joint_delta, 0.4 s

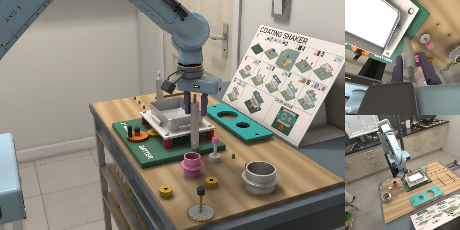R joints 12 40 11 93 -25 57 -55, 612 -44 998, 0 0 -100, 69 -73 0, 32. Torso joints 578. Camera 201 -891 1367, 36 85 -38, 92 -40 -2

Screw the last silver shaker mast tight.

R597514629507388516038500
